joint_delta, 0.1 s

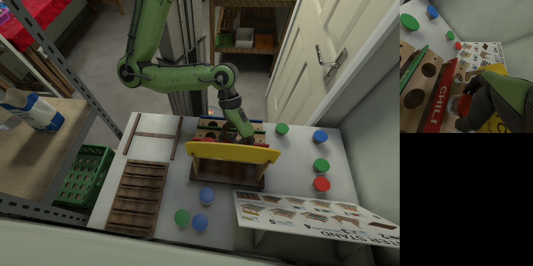R joints -18 35 127 -80 8, 368 -365 185, -9 -50 -86, 99 0 -11, 56, tips 15 11 124, 24 81 125, 7 82 125, -10 42 58. Torso joints 861. Base. Camera 473 -637 741, -33 40 -85, 82 57 -6

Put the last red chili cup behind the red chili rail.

R502505511487502501t500500500i500501500m500500500r500499505 B500500500
